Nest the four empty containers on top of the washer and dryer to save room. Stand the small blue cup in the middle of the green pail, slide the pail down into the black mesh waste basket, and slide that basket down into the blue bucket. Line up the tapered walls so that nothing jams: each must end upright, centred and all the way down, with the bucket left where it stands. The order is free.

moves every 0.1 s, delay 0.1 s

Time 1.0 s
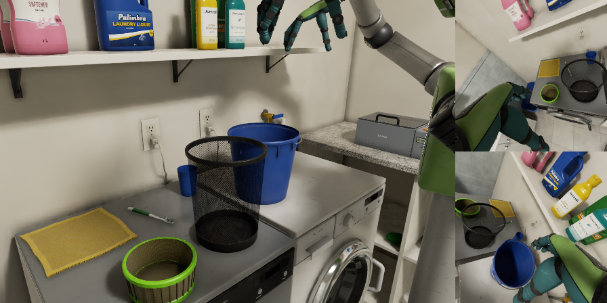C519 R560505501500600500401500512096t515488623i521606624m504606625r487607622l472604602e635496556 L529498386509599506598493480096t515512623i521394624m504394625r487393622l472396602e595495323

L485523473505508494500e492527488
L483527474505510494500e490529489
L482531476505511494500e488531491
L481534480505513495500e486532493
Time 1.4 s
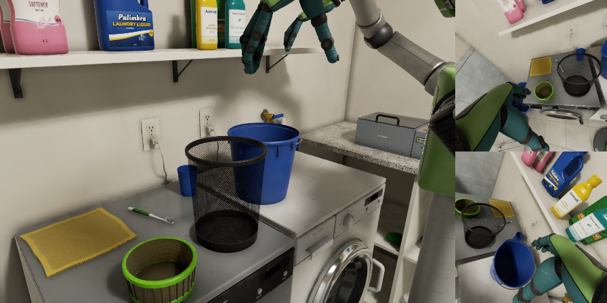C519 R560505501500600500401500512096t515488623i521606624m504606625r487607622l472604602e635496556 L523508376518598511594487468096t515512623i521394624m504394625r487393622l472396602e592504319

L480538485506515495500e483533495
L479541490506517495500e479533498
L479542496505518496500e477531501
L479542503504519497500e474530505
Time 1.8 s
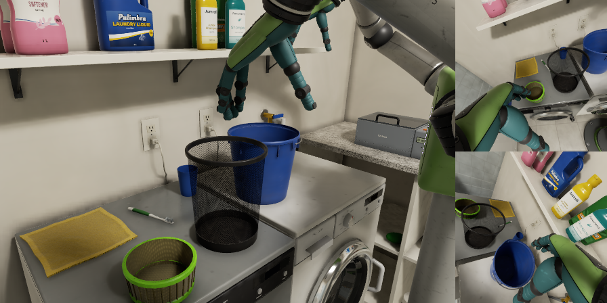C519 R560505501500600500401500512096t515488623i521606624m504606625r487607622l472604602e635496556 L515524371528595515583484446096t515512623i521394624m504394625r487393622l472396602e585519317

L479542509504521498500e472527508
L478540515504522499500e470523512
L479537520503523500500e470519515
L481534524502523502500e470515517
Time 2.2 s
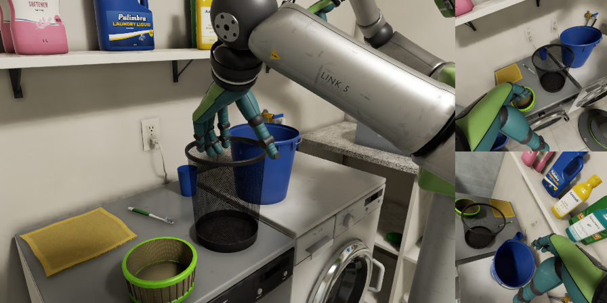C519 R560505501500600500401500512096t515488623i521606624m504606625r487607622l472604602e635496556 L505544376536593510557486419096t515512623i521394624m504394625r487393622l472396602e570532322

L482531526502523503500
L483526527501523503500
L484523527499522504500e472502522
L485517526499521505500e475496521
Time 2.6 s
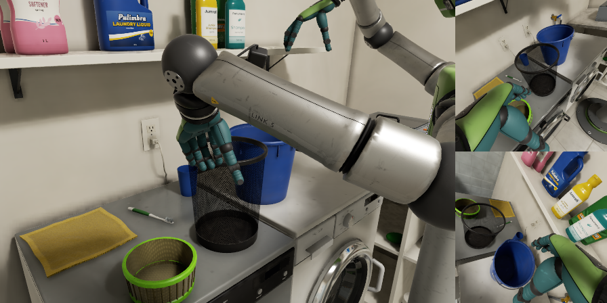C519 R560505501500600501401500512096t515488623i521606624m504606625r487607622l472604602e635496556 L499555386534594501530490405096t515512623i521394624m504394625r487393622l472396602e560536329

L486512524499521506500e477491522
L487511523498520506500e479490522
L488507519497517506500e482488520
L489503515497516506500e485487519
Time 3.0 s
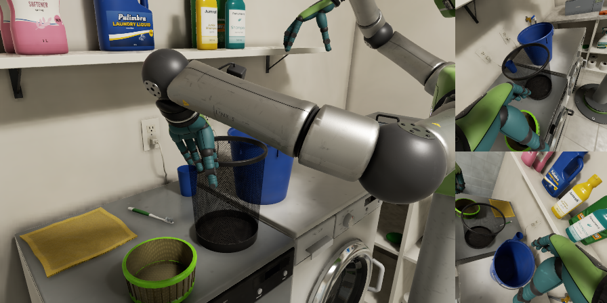C519 R560505501500600501401500512096t515488623i521606624m504606625r487607622l472604602e635496556 L492560396525596489502489401096t515512623i521394624m504394625r487393622l472396602e550533338

L489500512497515506500e487486517
L490499510496513505500e490486515
L492498508496511505500e492486513
L493497505497509504500e494487511
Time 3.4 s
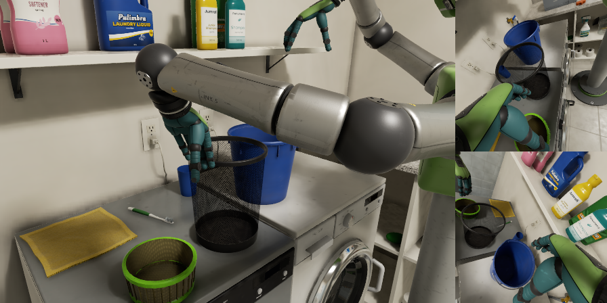C519 R560505501500600501401500512096t515488623i521606624m504606625r487607622l472604602e635496556 L487560401514597480482483403096t515512623i521394624m504394625r487393622l472396602e544527346

L494496503498507504500e496489509
L495496502498506503500e497491507
L496497502498504502500e498493505
L497498501499503502500
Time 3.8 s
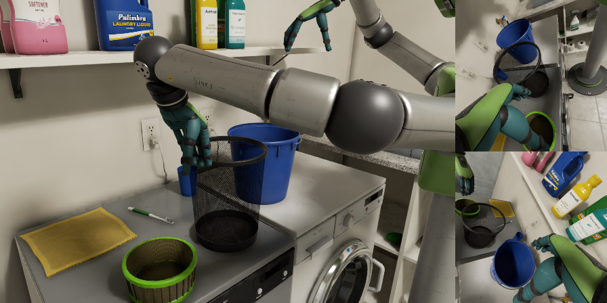C519 R560505501500600500401500512096t515488623i521606624m504606625r487607622l472604602e635496556 L484558402506597475472478406096t515512623i521394624m504394625r487393622l472396602e542521351

L499499500
L500499500500500500500
hold
hold
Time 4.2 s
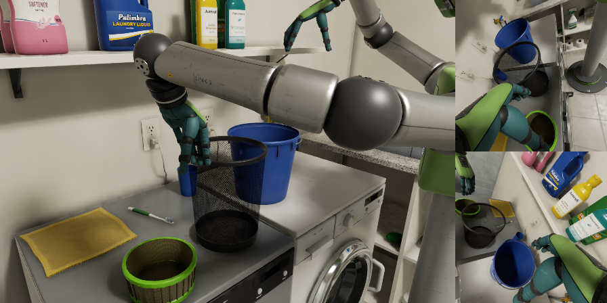C519 R560505501500600500401500512096t515488623i521606624m504606625r487607622l472604602e635496556 L484558402505597475471478407096t515512623i521394624m504394625r487393622l472396602e542521351

L500502500r500501500
L496509500t500494501i500506501m500506500r500506500l500504502
L492518500t500489501i500511501m500512500r500512500l500509504
L486530501t500488501i500512501m500512500r500512500
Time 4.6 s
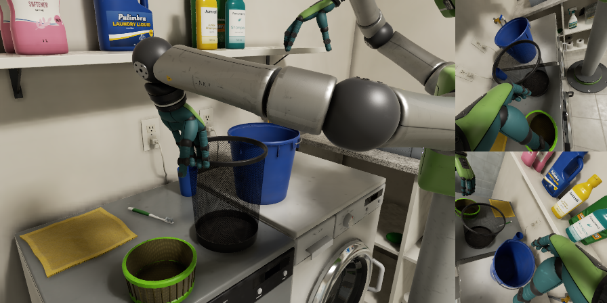C519 R560505501500600500401500512096t515488623i521606624m504606625r487607622l472604602e635496556 L483561402505597475471478407096t515509624i521398625m504397625r488397622l472398604e541521351

L482539502t500487500i500512500m500512500r500512500
L479545502t500488500i500511500m500512500r500512500l501506503e489509516
L479546501t500488500i500511500m500512500r500512500l501510503e488510519
L478547501t500498500i500501500m500504500r500505500e487514522
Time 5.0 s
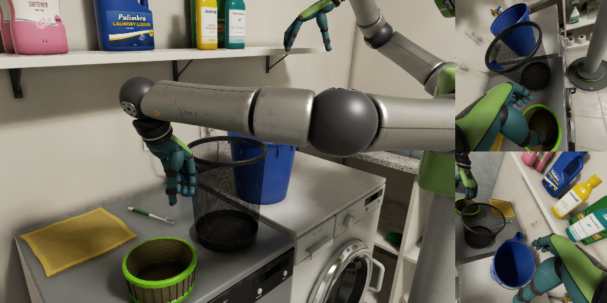C519 R560505501500600501401500512096t515488623i521606624m504606625r487607622l472604602e635496556 L475578403506597475471478407064t515493624i521414626m504413625r488413622l472406608e538525357

L478547501t500488500i500505500m500502500r500504500l500509501e486518525
L480544502t500499500i500502500m500502500l500502500e487520528
L482541502t500497500i500504500m500505500r500504500l500505500e488521530
L486532501t500499500m500501500l500503500
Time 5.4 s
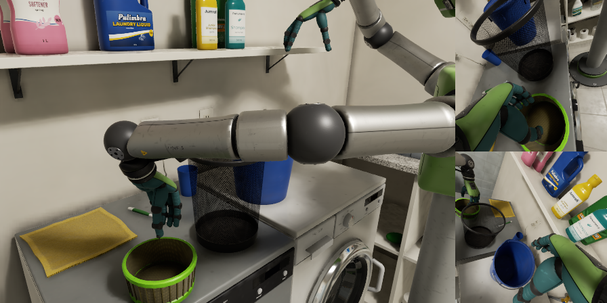C519 R560505501500600501401500512096t515488623i521606624m504606625r487607622l472604602e635496556 L466598404506597475471478407052t515485625i521419626m504418625r488419622l473416609e532532368

L490520501t501481497i500510499m500504499
L495510500t500499500i500502500m500502500
Lt500492498i500506499m500505499
Lt499509501i500497500m500501500
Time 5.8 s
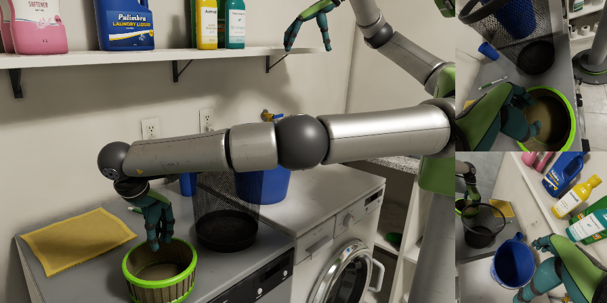C519 R560505501500600500401500512096t515488623i521606624m504606625r487607622l472604602e635496556 L463606404506597475471478407039t515477624i521424625m504422625r488421622l473419609e529539377

hold
Lt500511501m500502501r500507500l500507500
Lt500522500r498509502l499515500
Lt501519501m500503500r499516496l499516500
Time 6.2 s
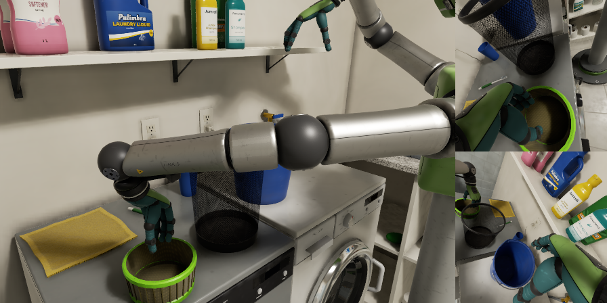C519 R560505501500600500401500512096t515488623i521606624m504606625r487607622l472604602e635496556 L463605404505597475471478407047t515486624i521423625m504424625r487425622l472424609e529539377

Lt500516500r500517495l501516498
Lt500509499r502516494l503514497
Lr502513496l504514496
Lr502512496l505513494
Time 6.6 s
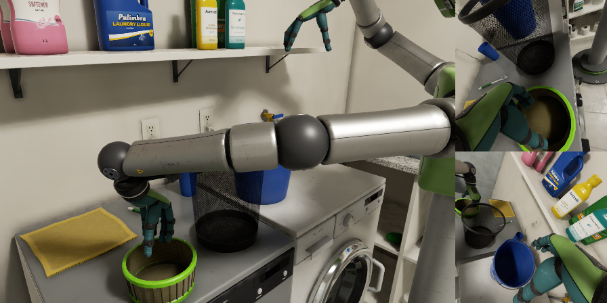C519 R560505501500600500401500512096t515488623i521606624m504606625r487607622l472604602e635496556 L463605404505597475471478407067t515507624i521423625m504426625r488447616l474446607e529539377

Lr501510496l505511494
Ll503507495
Ll502505495
Ll501503496
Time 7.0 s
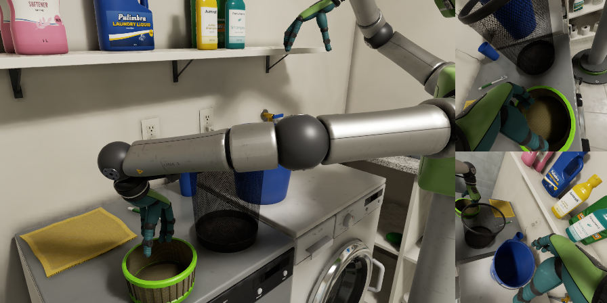C519 R560505501500600500401500512096t515488623i521606624m504606625r487607622l472604602e635496556 L463605404505597475471478407068t515508624i521423625m504426625r489456613l479457600e529539377

Ll501502496
Ll501502496
L500501500
L502507499
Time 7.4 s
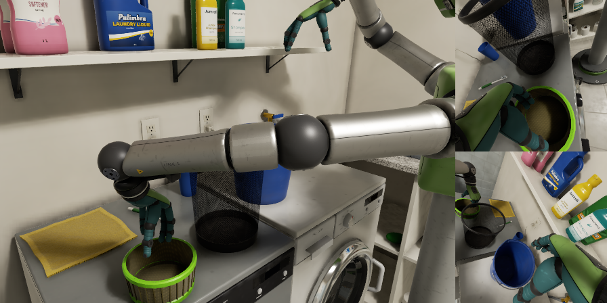C519 R560505501500600500401500512096t515488623i521606624m504606625r487607622l472604602e635496556 L463605404505597475471478407068t515508624i521423625m504426625r489456612l480460595e529539377

L504514498
L503521497
L501525498
L500527500
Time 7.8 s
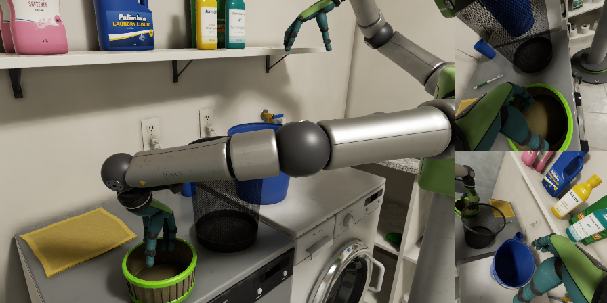C519 R560505501500600500401500512096t515488623i521606624m504606625r487607622l472604602e635496556 L464612403505597475471478407068t515508624i521423625m504426625r489456612l480461594e529541376

L500526501
L500522500
L500516500
L500509500
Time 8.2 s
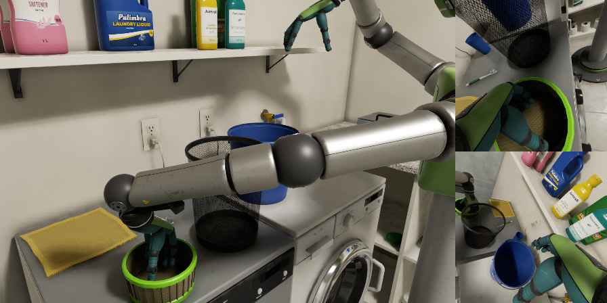C519 R560505501500600500401500512096t515488623i521606624m504606625r487607622l472604602e635496556 L464622403506597475471478407068t515508624i521423625m504426625r489456612l480461594e529547379

hold
hold
L500500500t500506498i500492500m500492500
Lt501516494i500486500m500486500
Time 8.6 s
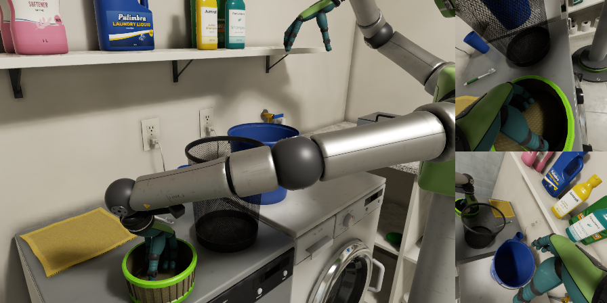C519 R560505501500600500401500512096t515488623i521606624m504606625r487607622l472604602e635496556 L464624403505597475471478407069t515508624i521422625m504426625r489456612l480461594e529549380

Lt501520491m500486500
Li500493500
Lt502515492m500490500
Lm499486499
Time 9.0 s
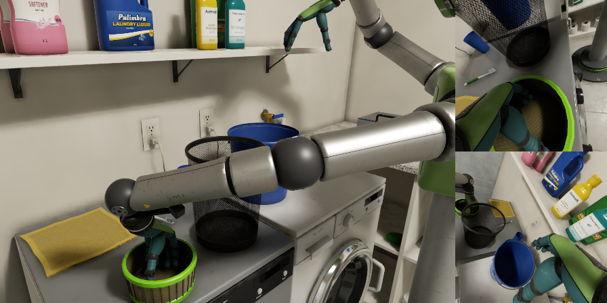C519 R560505501500600500401500512096t515488623i521606624m504606625r487607622l472604602e635496556 L464624403505597475471478407091t515518620i521409625m504416626r489456612l480461594e529549380

Lt503515492m499486499
Lt503517490m498487498
hold
Lt503519489m498490497
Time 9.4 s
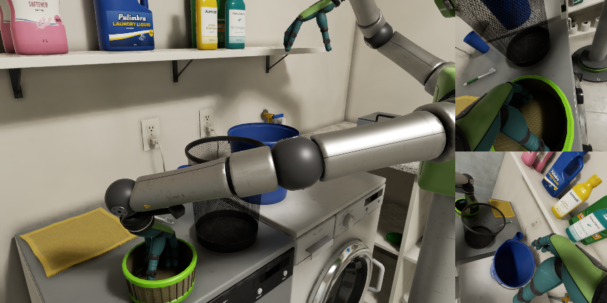C519 R560505501500600500401500512096t515488623i521606624m504606625r487607622l472604602e635496556 L464624403505597475471478407091t515517621i521408625m504413626r489456612l480461594e529549380

hold
hold
hold
L500499500
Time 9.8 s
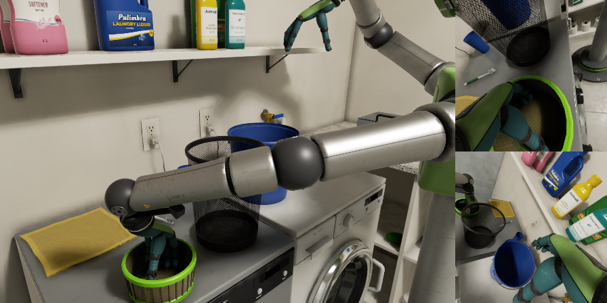C519 R560505501500600500401500512096t515488623i521606624m504606625r487607622l472604602e635496556 L464624403505597475471478407090t514517621i521408625m503415625r489456612l480461594e529549380

L500493500
L500487500
L500485500
L500486500e500488495
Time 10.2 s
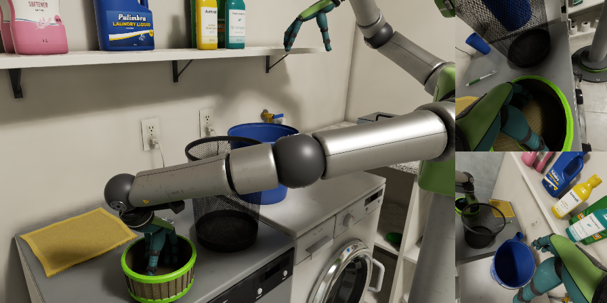C519 R560505501500600500401500512096t515488623i521606624m504606625r487607622l472604602e635496556 L464620403505597475471478407090t514517621i521408625m503415625r489456612l480461594e529546378

L500491500
hold
hold
hold
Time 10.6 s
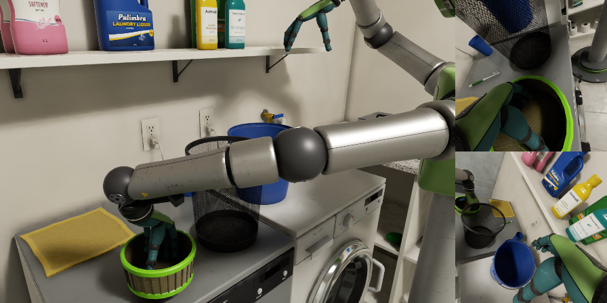C519 R560505501500600500401500512096t515488623i521606624m504606625r487607622l472604602e635496556 L464618403505597475471478407090t514517621i521408625m503415625r489456612l480461594e529544378

L501492501500501500500
L501483501500503500500
L502471500500504500500
L504462500500506500500
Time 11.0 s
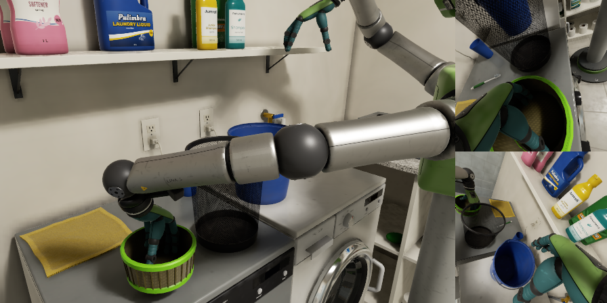C519 R560505501500600500401500512096t515488623i521606624m504606625r487607622l472604602e635496556 L464613403505597475469478408090t514517621i521408625m503415625r489456612l480461594e529542377

L505453500500507500500
L505447501500508500500
L505445501500508500500e502474497
L505445501500509500500e502473501
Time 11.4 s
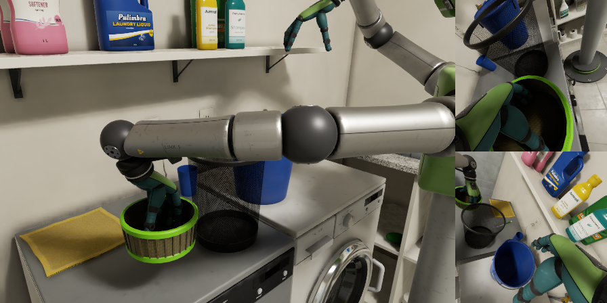C519 R560505501500600500401500512096t515488623i521606624m504606625r487607622l472604602e635496556 L466592403501597475459478412090t514517621i521408625m503415625r489456612l480461594e530534372

L506445502500509500500e501476504
L507446504499510500500e501478506
L509449509499513500500e501478509
L512452513499516500500e501478511
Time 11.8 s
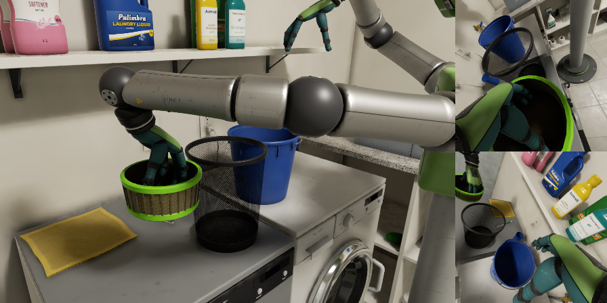C519 R560505501500600500401500512096t515488623i521606624m504606625r487607622l472604602e635496556 L468569404497597474447477419090t514517621i521408625m503415625r489456612l480461594e531523372

L515458517499518500500
L516465520499518501500
L517475524499519501500
L519485527499519500500
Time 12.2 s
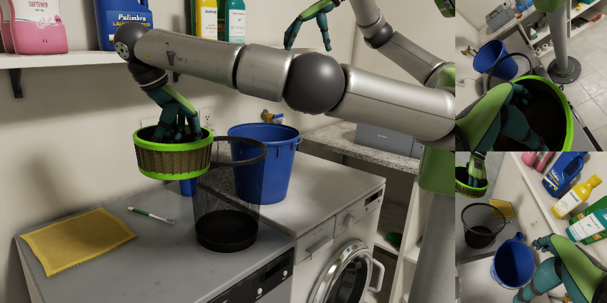C519 R560505501500600500401500512096t515488623i521606624m504606625r487607622l472604602e635496556 L475552412489596475427475436090t514517621i521408625m503415625r489456612l480461594e532515376

L521494530499519500500e501493506
L521499532499518501500e501493506
L522501532500518501500e500496507
L522502532500519500500e499497509
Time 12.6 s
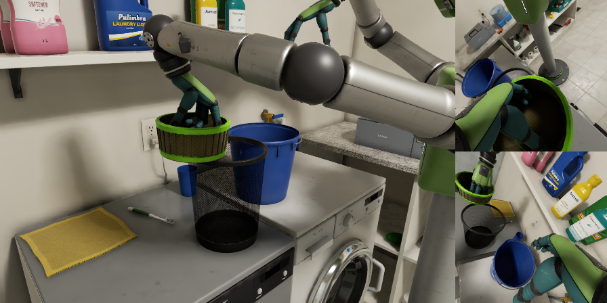C519 R560505501500600500401500512096t515488623i521606624m504606625r487607622l472604602e635496556 L483550425481596478413473459090t514517621i521408625m503415625r489456612l480461594e533511379

L522501532500519500500e498497512
L522501533500519501500e498497514
L522501532500518501500e498497515
L521501531500518500500e499496516
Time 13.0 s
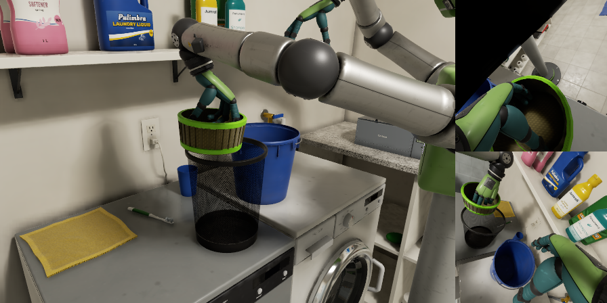C519 R560505501500600500401500512096t515488623i521606624m504606625r487607622l472604602e635496556 L493551439474595484405472486090t514517621i521408625m503415625r489456612l480461594e532510383

L518501528500516500500e501492516
L516501524500514500500e502489515
L512500517501510500500e502491510
L508500511501506500500
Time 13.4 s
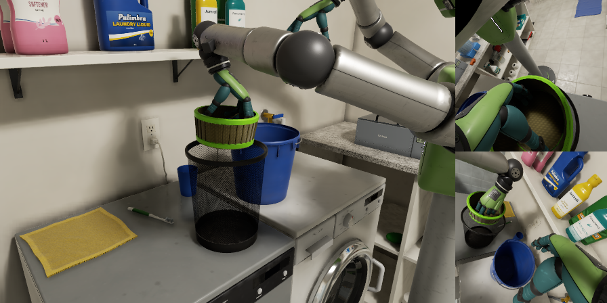C519 R560505501500600500401500512096t515488623i521606624m504606625r487607622l472604602e635496556 L501551451471595490404472509090t514517621i521408625m503415625r489456612l480461594e532506391

L503500505500503500500
L501500502500501500500
hold
hold
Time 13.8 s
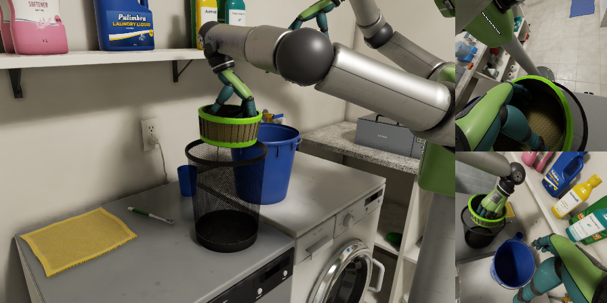C519 R560505501500600500401500512096t515488623i521606624m504606625r487607622l472604602e635496556 L502551453471595491405472512090t514517621i521408625m503415625r489456612l480461594e532506392

hold
Le503492501
Le506484502
Le508481503
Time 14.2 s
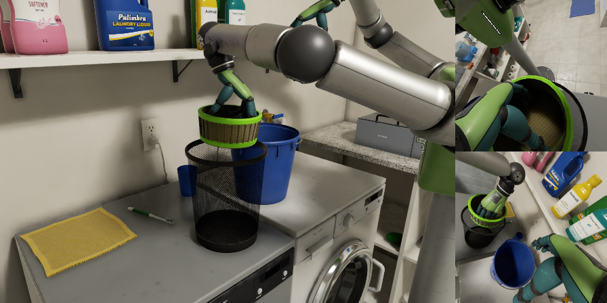C519 R560505501500600500401500512096t515488623i521606624m504606625r487607622l472604602e635496556 L502551453471595491405472512090t514517621i521408625m503415625r489456612l480461594e533505392

Le508481504
L500499500e509482505
Le507485505
hold
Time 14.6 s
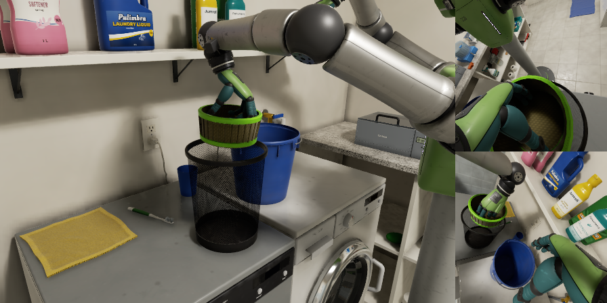C519 R560505501500600500401500512096t515488623i521606624m504606625r487607622l472604602e635496556 L502551452471595491405472512090t514517621i521408625m503415625r489456612l480461594e536497394

hold
hold
L500508500500501501500
L499517500500502501500e493514495
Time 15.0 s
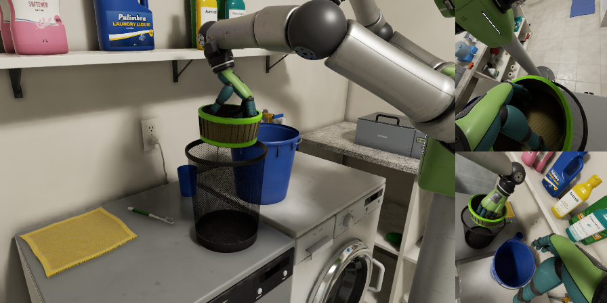C519 R560505501500600500401500512096t515488623i521606624m504606625r487607622l472604602e635496556 L502552453471595491405472512090t514517621i521408625m503415625r489456612l480461594e537495395

L499529499500504500500e491519495
L499539498500505500500e492518497
L499546499500506500500e492518499
L499549499500506500500e492519501
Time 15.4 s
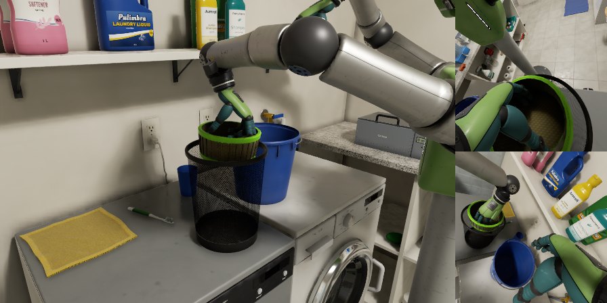C519 R560505501500600500401500512096t515488623i521606624m504606625r487607622l472604602e635496556 L502568452470595493406471519090t514517621i521408625m503415625r489456612l480461594e533503393

L499551498500506500500e491525499
L499550498500506500500e490529498
L500549499500505500500e492527501
L500547500500503500500e494522504
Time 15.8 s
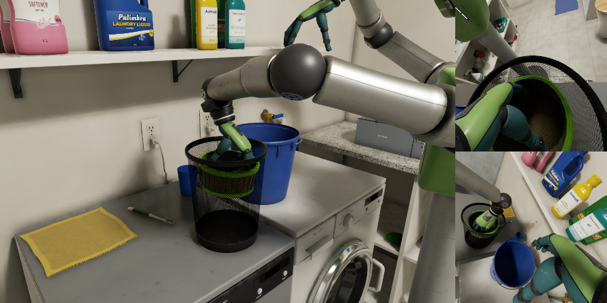C519 R560505501500600500401500512096t515488623i521606624m504606625r487607622l472604602e635496556 L501588452470595496408472526090t514517621i521408625m503415625r489456612l480461594e530512393

L500546500e494526503
L499545499e494530502
L499545499t500502500m502503501e496527503
L500540500m502507502e497521506
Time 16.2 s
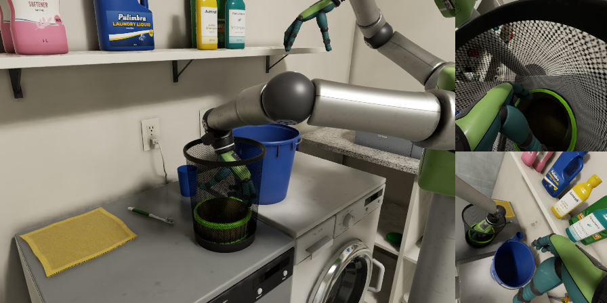C519 R560505501500600500401500512096t515488623i521606624m504606625r487607622l472604602e635496556 L501608451470595496408472528096t518534611i521408625m502404624r489456612l480461594e527524395

L501532501e498516506
L500526500m500504501e499512504
L500516499m500501500
L500512499t499504498
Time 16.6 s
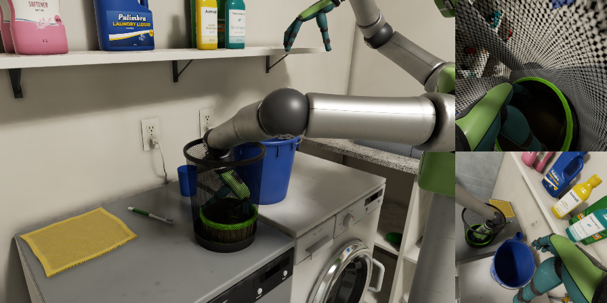C519 R561505501500600500401500512096t515488623i521606624m504606625r487607622l472604602e635496556 L501620452469595497408471528096t518528616i521408625m504413626r489456612l480461594e527531397

Lt498504497m500496499
L499509499t497504497m499492499
Lt496503497m499488498
Lt493499500m498487498
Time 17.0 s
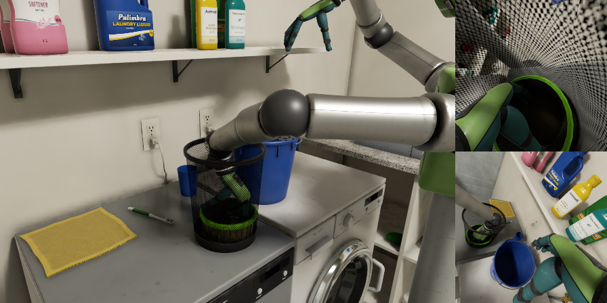C519 R560505501500600500401500512096t515488623i521606624m504606625r487607622l472604602e635496556 L501622452467594497409469527096t518533613i521408625m504411625r489456612l480461594e527532397

Lt496497502i500508500m499501500
Lt503493505i500514500m500515501
Lt505493505m501516501
Lt501493505m500509500
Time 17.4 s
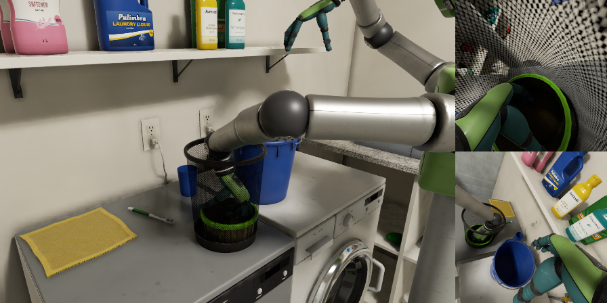C519 R560505501500600500401500512096t515488623i521606624m504606625r487607622l472604602e635496556 L501622452467595497409469527096t518534612i521418625m503415626r489456612l480461594e527532397

Lt497493505
hold
hold
hold
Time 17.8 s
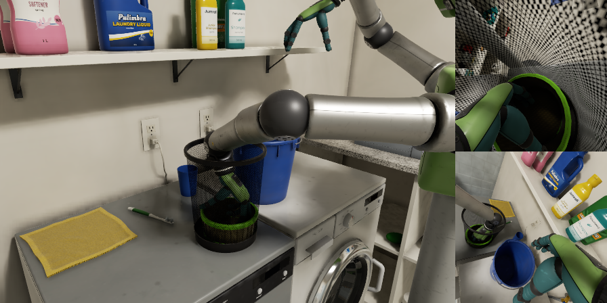C519 R560505501500600500401500512096t515488623i521606624m504606625r487607622l472604602e635496556 L500622452467594497409469527096t518532613i521422625m503420625r489456612l480461594e527532397

hold
hold
L503502497499498497500
L503498497499496497500
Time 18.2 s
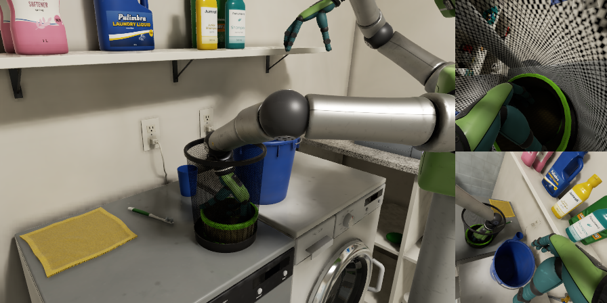C519 R560505501500600500401500512096t515488623i521606624m504606625r487607622l472604602e635496556 L501621452467594497409469527096t517532614i521422625m503420625r489456612l480461594e527532397

L502494498499493497500
L502490499499492497500
L501490500500493498500t498497501
L500491500500495499500t497498501
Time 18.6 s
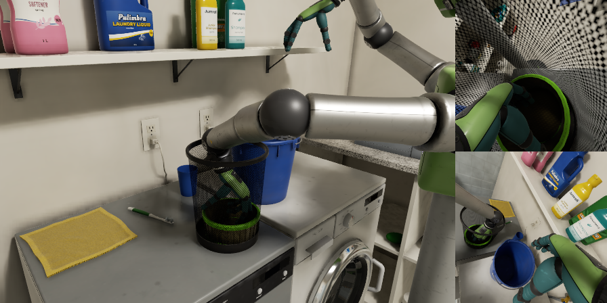C519 R560505501500600500401500512096t515488623i521606624m504606625r487607622l472604602e635496556 L501618451470595493406471519090t516526617i521422625m503420625r489456612l480461594e527531396

L500495500500497500500t497499500
hold
hold
Lt505497502i500504500m501505500
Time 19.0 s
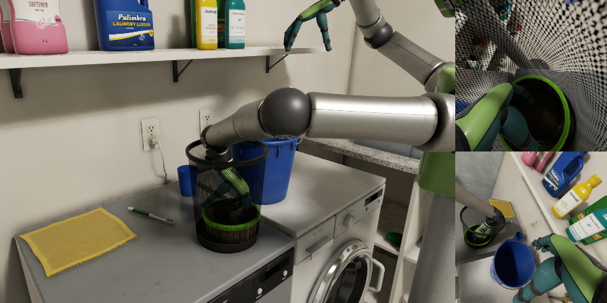C519 R560505501500600500401500512096t515488623i521606624m504606625r487607622l472604602e635496556 L501617451470595492405471515088t512524617i521422625m503420625r489456612l480461594e527531395

Lt503485507m501508500
Lt502480506m501508500
hold
Lm500502500
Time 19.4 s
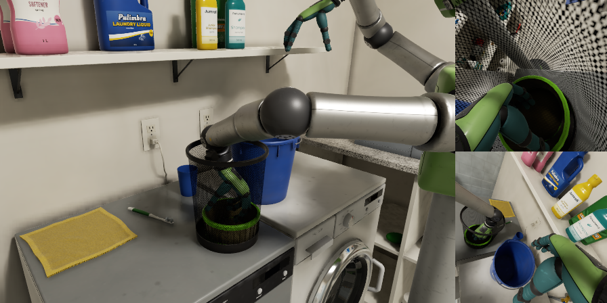C519 R560505501500600500401500512096t515488623i521606624m504606625r487607622l472604602e635496556 L501617451470595492405471515067t515508624i521426625m504428625r489456612l480461594e527531395

hold
hold
hold
hold
